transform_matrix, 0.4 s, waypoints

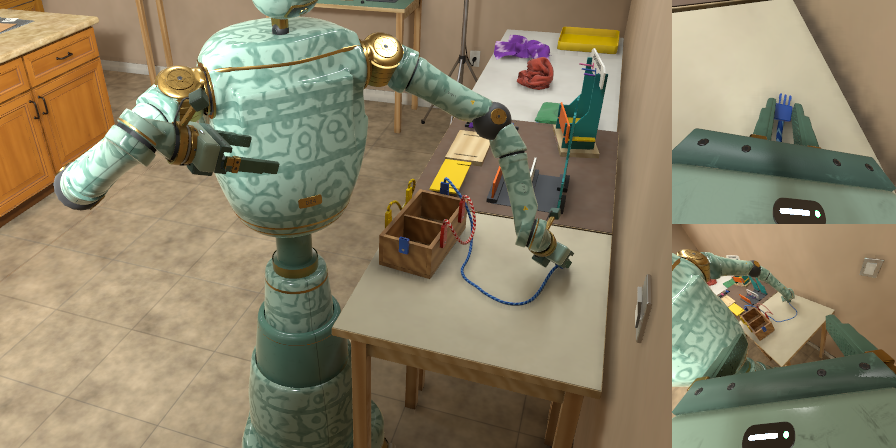R 413 -194 568, -7 93 -37, 100 8 0, 110. L 341 627 34, -13 70 -70, 98 20 1, 24. Base. Camera 1411 -478 1068, -78 33 -53, 41 91 -3
right matrix: -0.030 0.997 -0.071 0.413 0.370 0.077 0.926 -0.194 0.929 0.001 -0.371 0.568; gripper: 0.110
left matrix: -0.143 0.980 -0.135 0.341 0.687 0.197 0.700 0.627 0.712 0.008 -0.702 0.034; gripper: 0.024
base: 0.000 0.000 0.000

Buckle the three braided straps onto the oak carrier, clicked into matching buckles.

right matrix: -0.030 0.997 -0.071 0.413 0.370 0.077 0.926 -0.194 0.928 0.001 -0.371 0.568
left matrix: -0.131 0.982 -0.134 0.340 0.691 0.188 0.698 0.627 0.711 -0.001 -0.703 0.061; gripper: 0.000
